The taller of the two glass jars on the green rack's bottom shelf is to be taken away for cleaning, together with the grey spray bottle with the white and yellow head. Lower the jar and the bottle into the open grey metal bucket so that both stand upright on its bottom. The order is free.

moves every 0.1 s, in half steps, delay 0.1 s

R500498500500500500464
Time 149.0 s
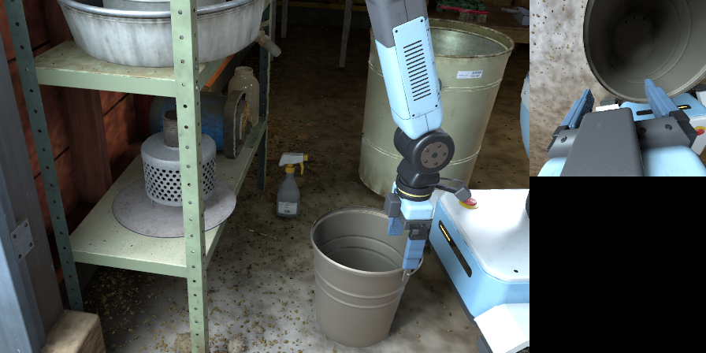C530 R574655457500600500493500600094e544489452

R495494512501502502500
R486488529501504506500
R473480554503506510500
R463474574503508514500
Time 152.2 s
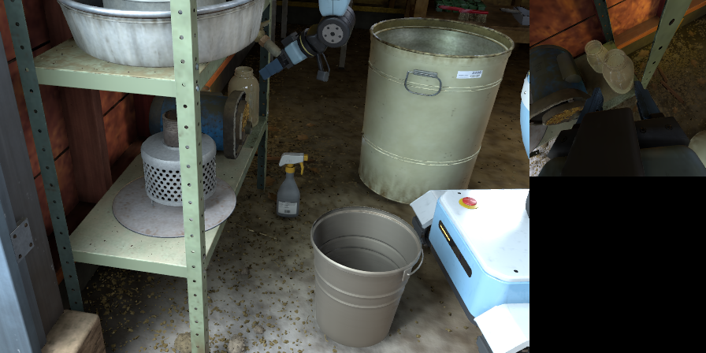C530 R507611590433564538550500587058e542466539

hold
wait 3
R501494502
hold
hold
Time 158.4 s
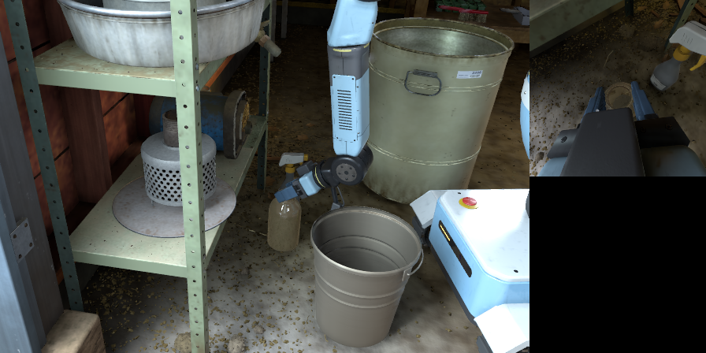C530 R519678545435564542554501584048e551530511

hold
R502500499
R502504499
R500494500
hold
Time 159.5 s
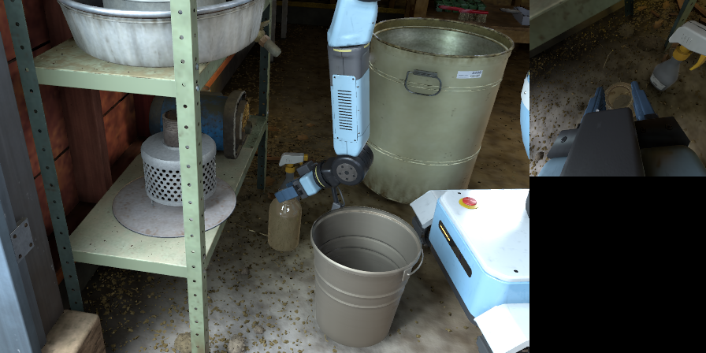C530 R519679545435564542554501584048e551530511

hold
hold
hold
hold
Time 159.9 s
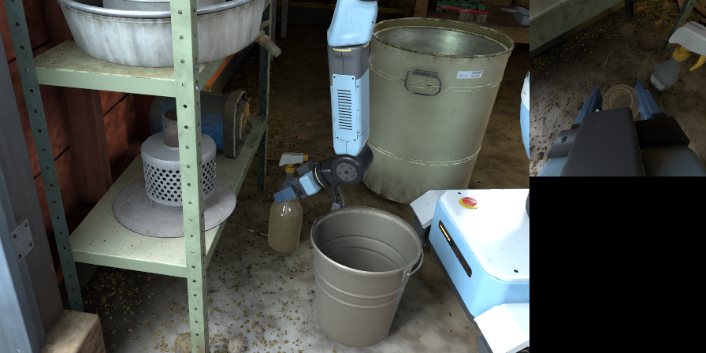C530 R519678545435564542554501584063e551530511

R502498499498500496500
R502500499490500485500
R502500499482500473500
R501498497479500466500
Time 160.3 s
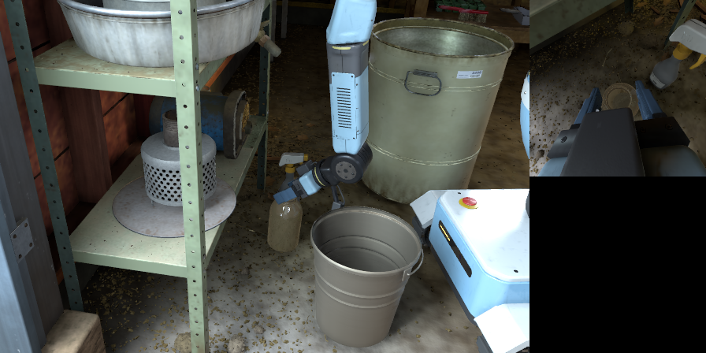C530 R519679544438568540554500584063e550528512

R504500498479500466500
R505500497479500466500
R504500496477500467500
R503500496476500465500
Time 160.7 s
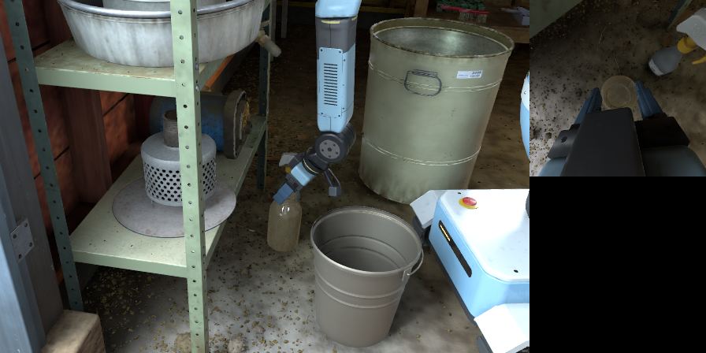C530 R520679544457586528554500584063e546518519

R505502497478500464500
R504500496479500466500
R504500496479500466500
R505500497477500467500
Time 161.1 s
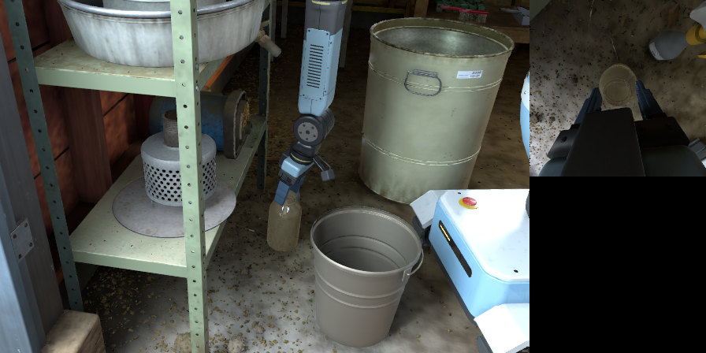C530 R521680543480597513554500584063e546513526

R505500497480500469460
R504498498489500483460
R501498497496500496460
R503498501499500498460
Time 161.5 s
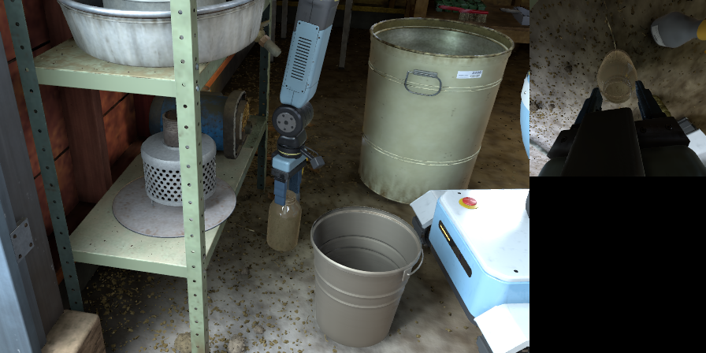C530 R521681543499600501554499584058e548514531

R500496500500500500460
R500496500500500500490
R500496500500500500490
R500496500500500500490
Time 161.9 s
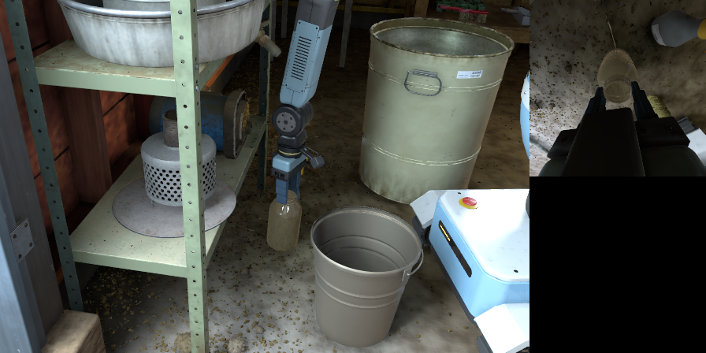C530 R522681543500600501554500584048e548514531

hold
hold
hold
hold
R502478499
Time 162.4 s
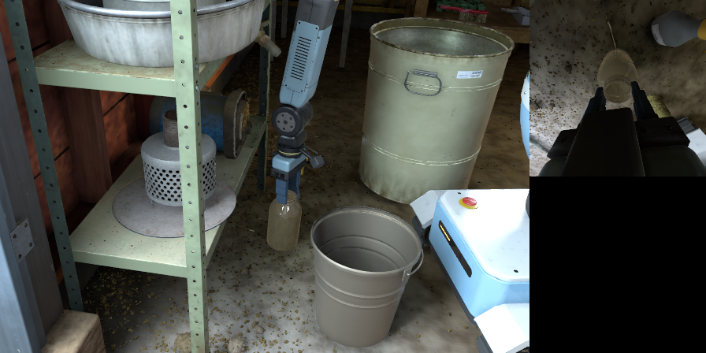C530 R521681543500600500554500584048e548514531

R504456500
R513428498
R527408496500498500500
R543400492500496500500
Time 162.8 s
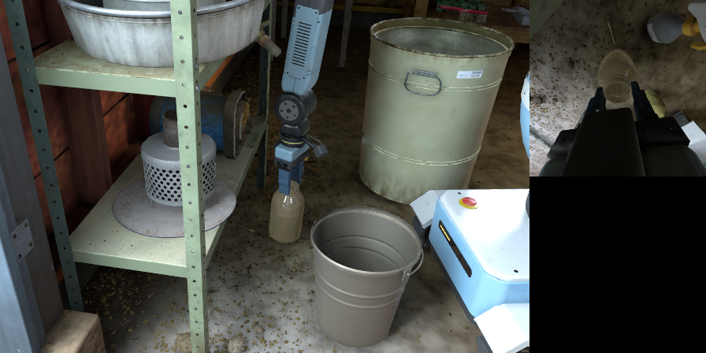C530 R524671542500600501554500584048e545506533

R557404490500496500500
R563406487499494498500
R560404486499494498500
R551402477500494500500
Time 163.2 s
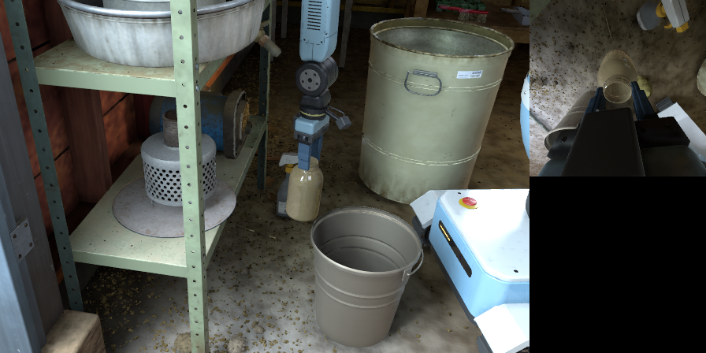C530 R535651540500600500551500586048e542484537

R541400466500494500500
R523402455499494498500
R507404445499494498500
R490412434500492500500
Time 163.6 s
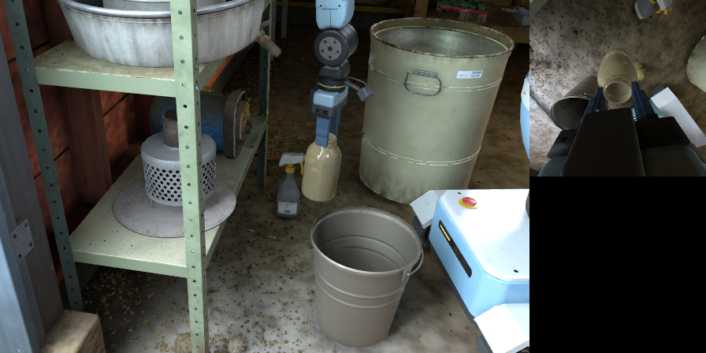C530 R542634534500600500548500588048e541464535

R481420425501492502500
R484432414500494500500
R496444406500494500500
R510462399498494501500
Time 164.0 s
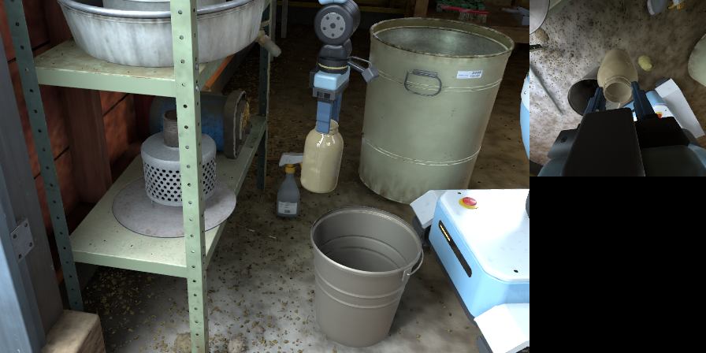C530 R540618518500600501543499590048e539447519

R526478395498492501500
R539490398500492500500
R542498399500494500500
R544502400499494498500
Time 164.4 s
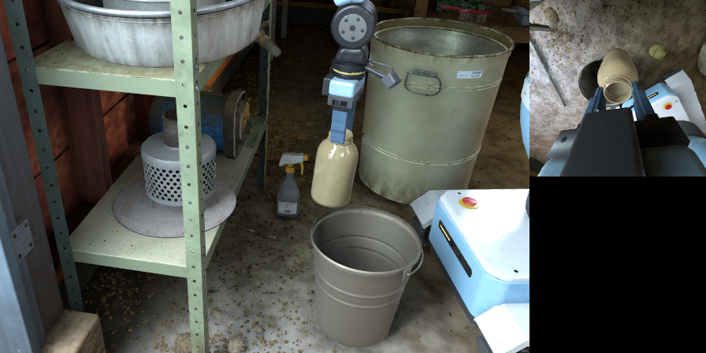C530 R546613494500600500538500593048e537443501

R545502402499494498500
R542500408500494500500
R536498420
R527498438500496500500
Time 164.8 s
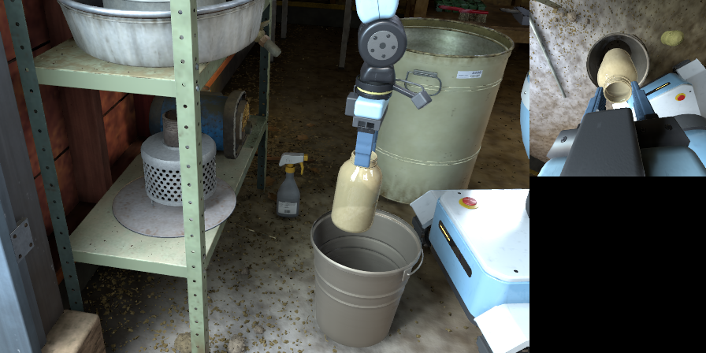C530 R554615474500600500534500594048e538446481

R519496457
R510496479
hold
hold
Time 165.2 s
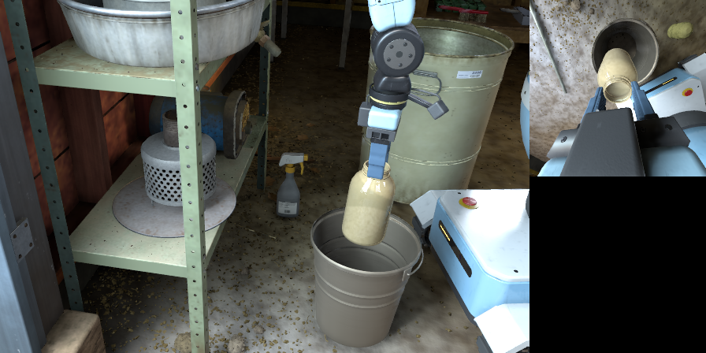C530 R558615466500600500533500595048e539446471

hold
R500512500
R502534499497500499500
R503558501496500496500
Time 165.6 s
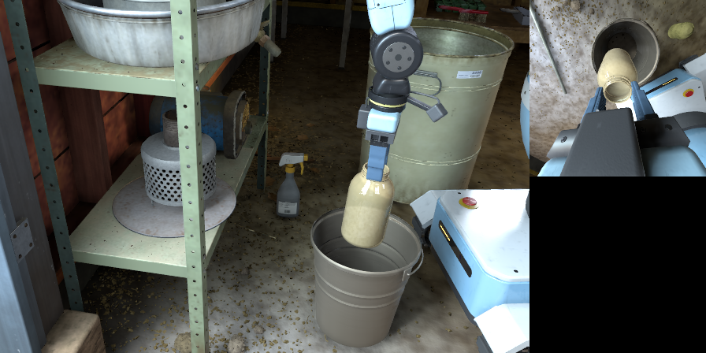C530 R558616466500600500533500595048e539448472

R503574501496500496500
R503588501
R503596501499500498500
R502598499
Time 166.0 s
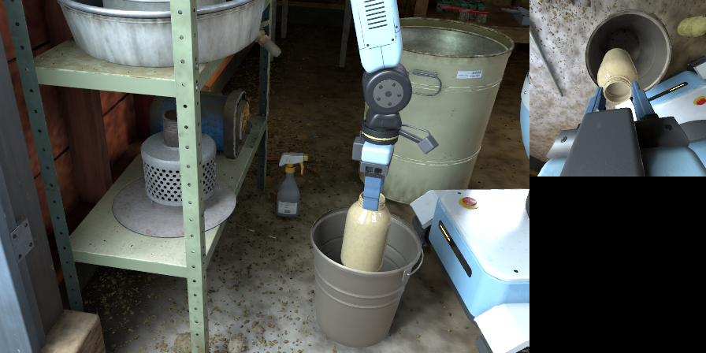C530 R558635467503600497533501594048e536465476

R500598500
R500596500
R500594500
R500586500
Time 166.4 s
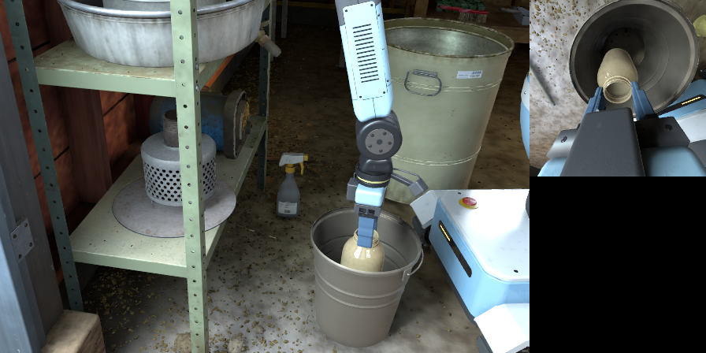C530 R558658466504600497533501595048e538487476

R500576500
R500562500
R501550502
R501536502
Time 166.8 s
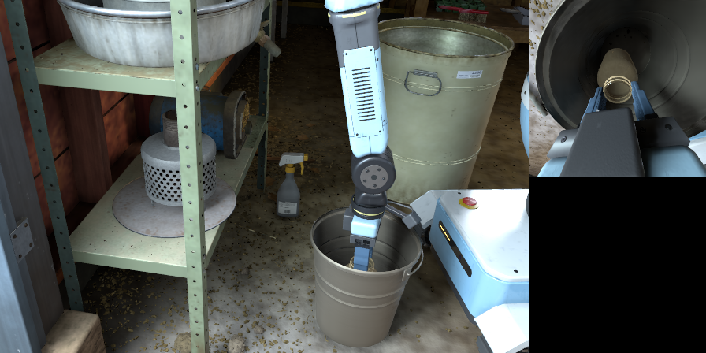C530 R558674466504600497533501595048e541504475

R500524500
R500514500
R500510500
R500504500
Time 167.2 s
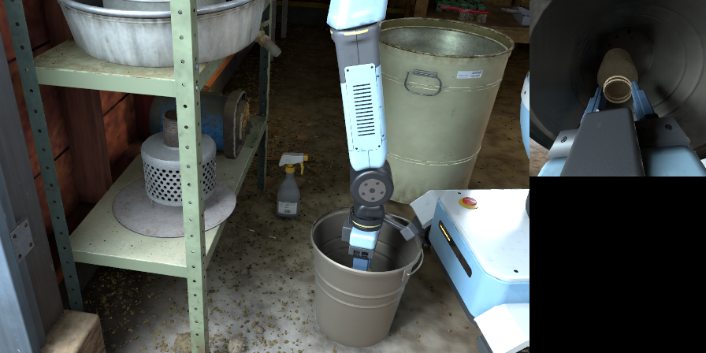C530 R558680466504600497533501595048e544511475

R500502500
R500502500498500501500
hold
R500494500500500500500
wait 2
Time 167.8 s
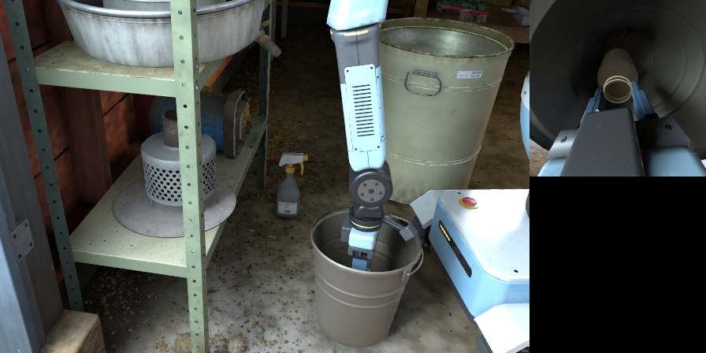C530 R558680466504600498533501594048e544511475

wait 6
R500498500500500500514
hold
hold
hold
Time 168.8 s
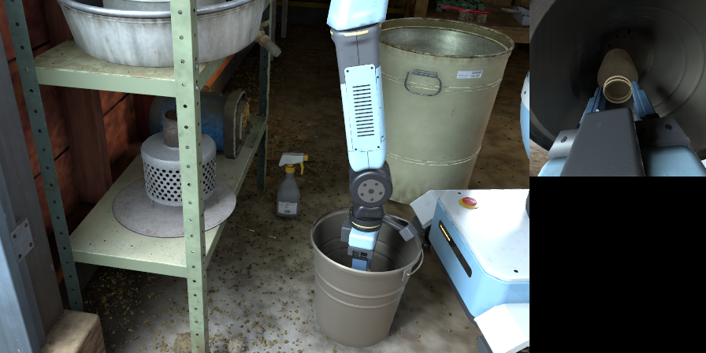C530 R558680466504600498533501594054e544511474

R500494500
R502482499498500501500
R503466501
R500446504
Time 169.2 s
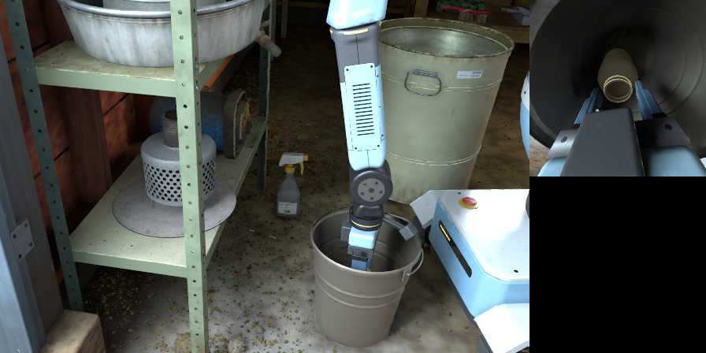C530 R558679466504600497533501594062e543510475

R500430504
R497410508
R496400515500498500482
R493402535501498502500
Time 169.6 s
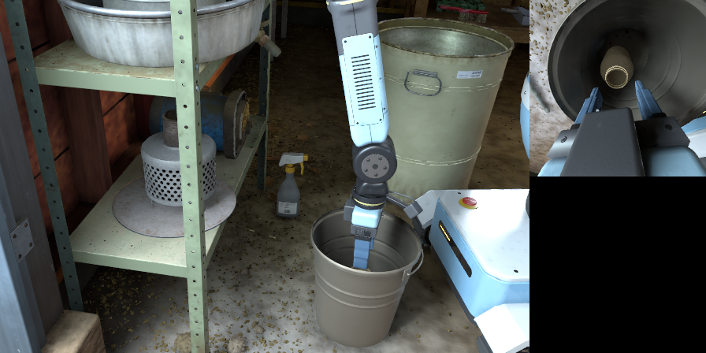C530 R558665467503600497533502594062e539497477

R489418559503498505500
R482452585503496510500
R478484600504494512500
R477504607504494512500
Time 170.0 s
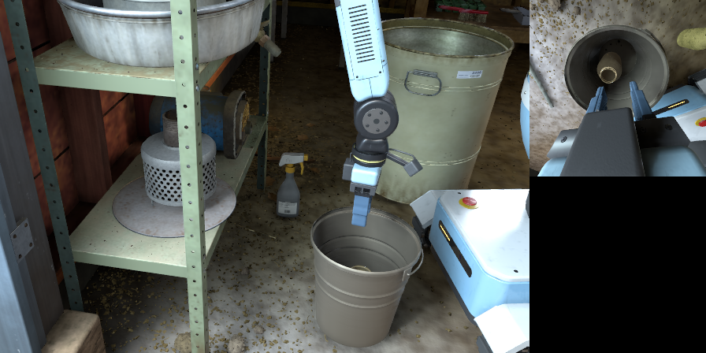C530 R556649476500600498531502595044e535481487

R474508606502494513500
R476510610502494513500
R477510607504494512500
R477510607504494513500
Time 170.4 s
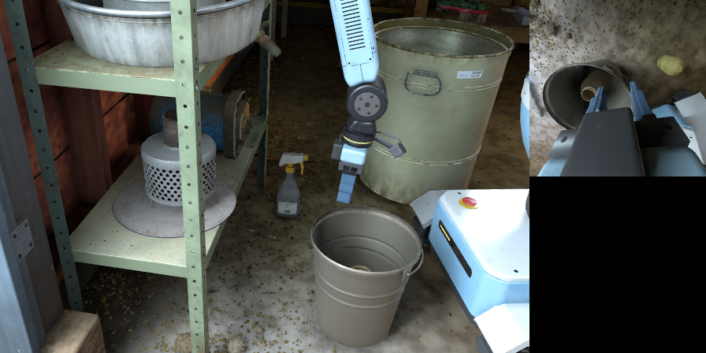C530 R551650499492600499527503596044e536483508

R475510608504494513500
R475510608503494514500
R476508605503494514500
R477508607504494513500
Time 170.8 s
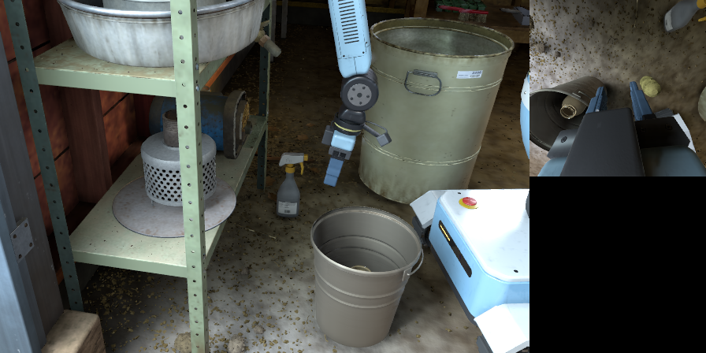C530 R545653524481598501521503598044e539486527

R477510607504494512500
R477510607504494512500
R477508607503494514500
R476508605503494514500
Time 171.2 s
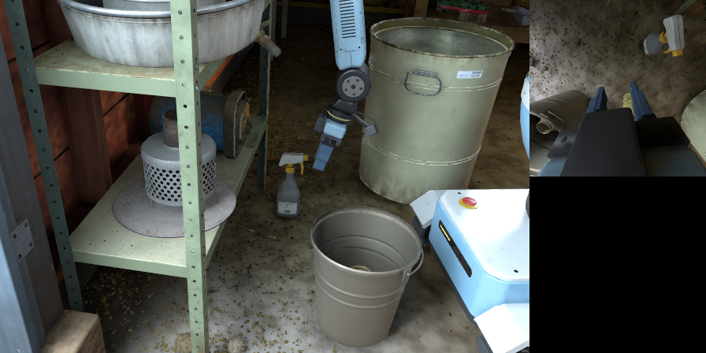C530 R540656547473596503517502599044e546489546

R477508607504494513500
R479508597504494512500
R481506588503494510500
R485502565502496508500
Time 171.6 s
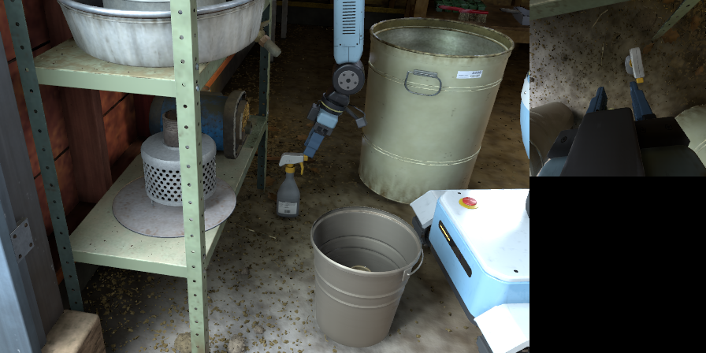C530 R535658567464593503513501599044e557493564

R490500543501498506500
R495500522
hold
hold
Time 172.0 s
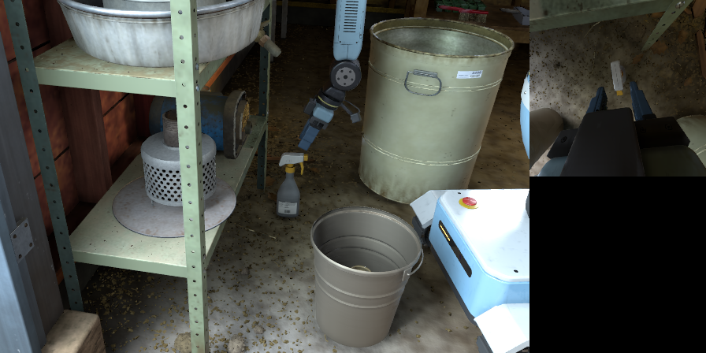C530 R532659580460591503510501600044e563495573

hold
R491510504
R479524508503500501500
R474534511
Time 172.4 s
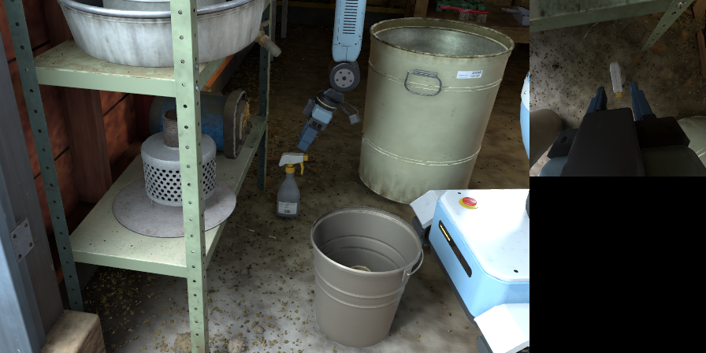C530 R531661580459591503510501599044e563496573

R475538508
R480536505
R485532501
R487524502
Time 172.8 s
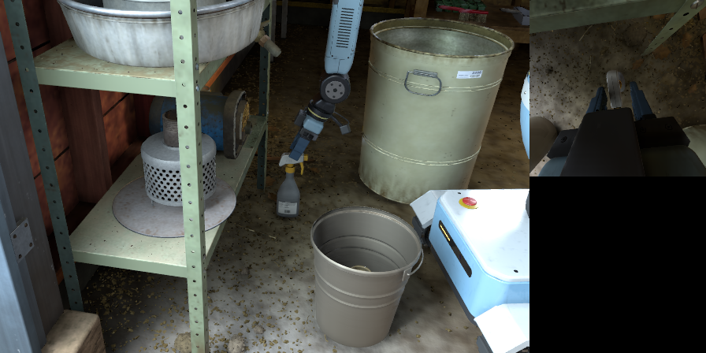C530 R527669582459591504510500600044e565505571

R490520503
R495510503
R500504500
hold
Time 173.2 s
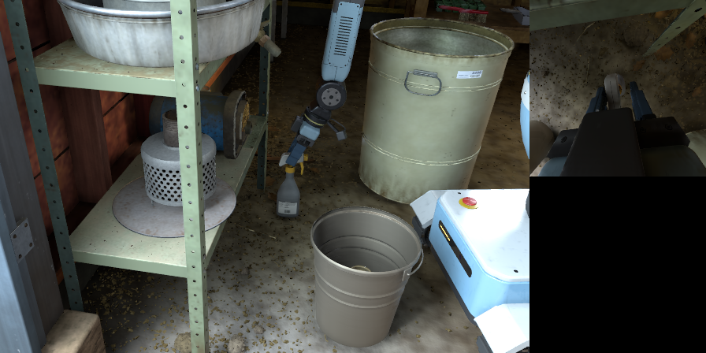C530 R525674582459591504510500599044e567510571

R500496500500500500470
hold
hold
hold
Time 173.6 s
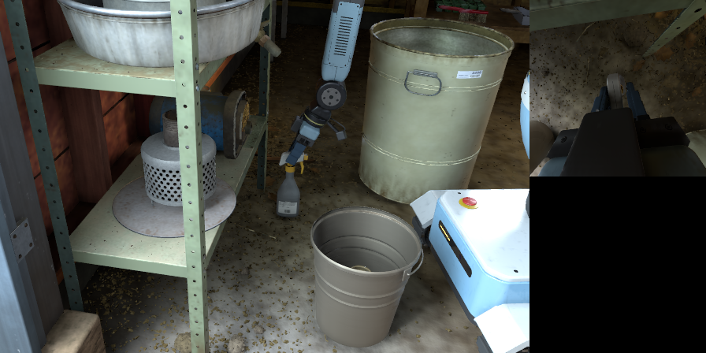C530 R525673582459591504510500599028e567510571

hold
hold
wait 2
R499478498
R500456496
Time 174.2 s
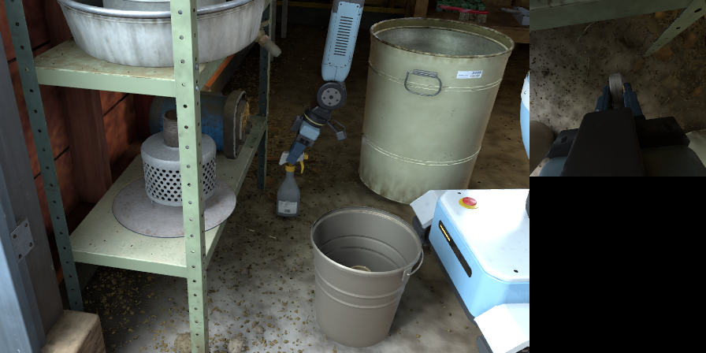C530 R525673582459591504510500599024e567510570

R503430483
R512416465
R515412446
R519418430
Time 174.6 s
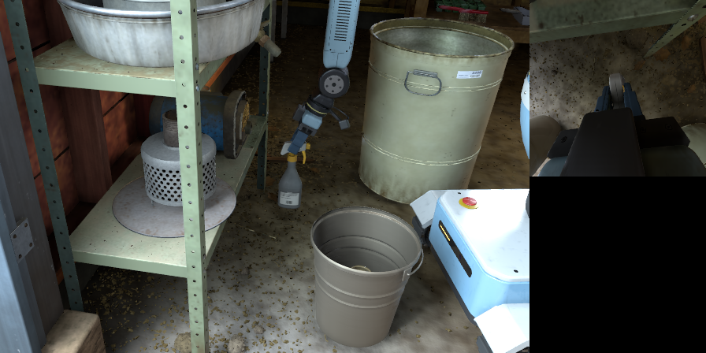C530 R526662578459591504510500599024e561497568

R524422421
R524424421
R524424421
R524424421
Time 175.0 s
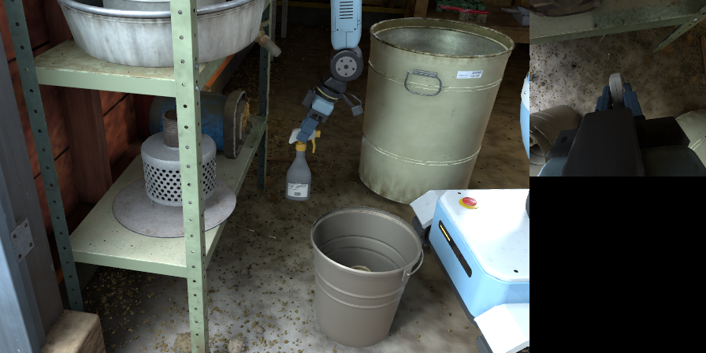C530 R530646563459591505510500599024e551481558

R524424421
R522424422
R521424420
R523424420
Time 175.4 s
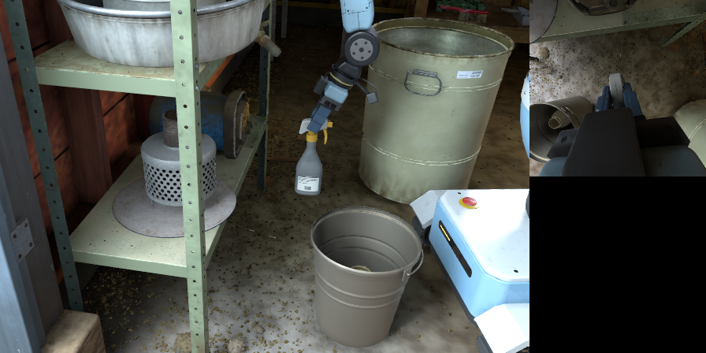C530 R535632548459591505510500599024e544466545

R524424421
R524426421
R528432417
R532442411
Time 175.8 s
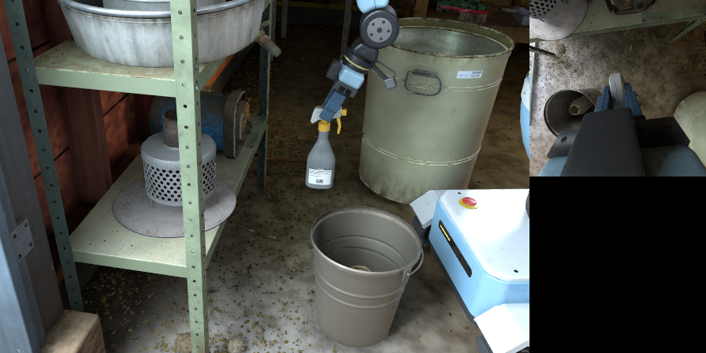C530 R540615530459591505510499599024e541453532

R537456408
R542470405
R548484403
R551494405
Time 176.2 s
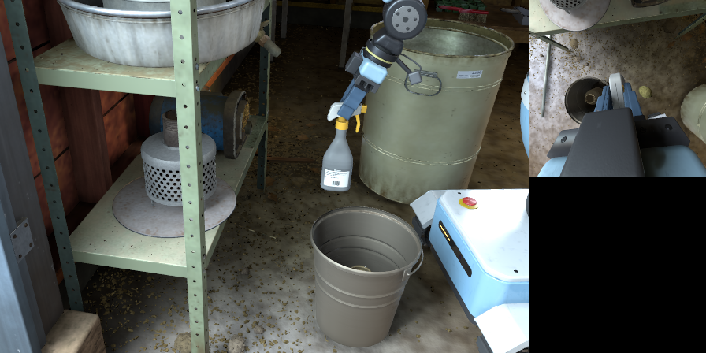C530 R548606510459591505510499599024e538447516

R548502412
R542502423
R532500442
R521498461
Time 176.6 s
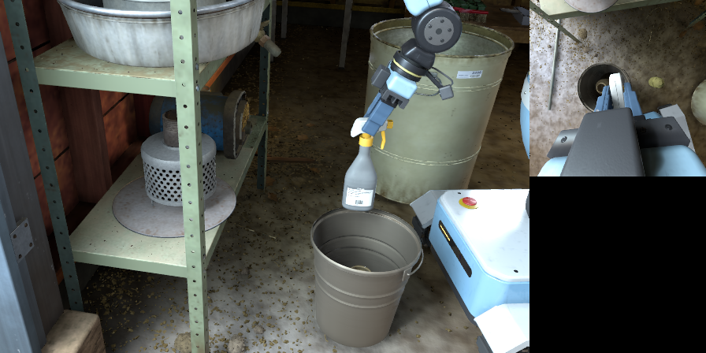C530 R557607492459591505510499599024e536452499

R511498481
R505496493
hold
hold
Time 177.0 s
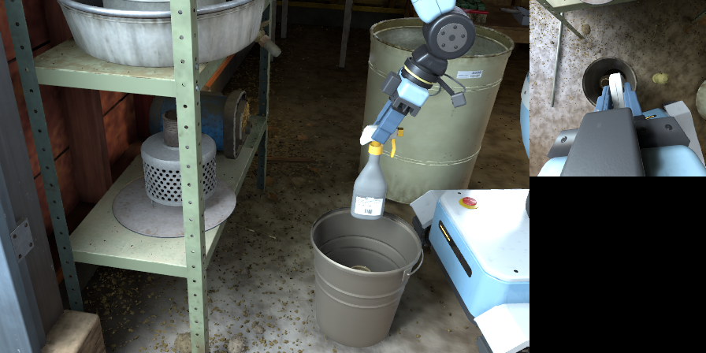C530 R560608486459591504510500599024e535454494

R503514501
R504538498
R504566498
R502582499
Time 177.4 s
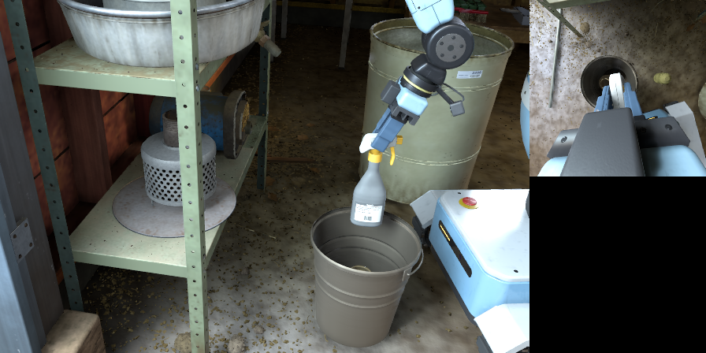C530 R560614486459591504510500599024e535459494

R503596501
R502602499
R502604499e510604506
R502602499
